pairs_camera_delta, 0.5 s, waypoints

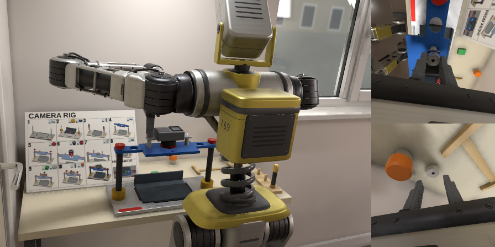R 181 138 1665, -41 84 36, -25 28 -93, 40. L -126 31 1214, -7 95 30, -22 -31 92, 25. Base. Camera 668, 8 -95 -30

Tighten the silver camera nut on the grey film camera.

R: position x=+0 y=+0 z=+0 rotation rx=+0.0 ry=+0.1 rz=-0.5 | L: position x=+0 y=+0 z=+0 rotation rx=-0.8 ry=+14.0 rz=+4.3 grip=+15 | base forward=+0 left=+0 turn_left=+0.0
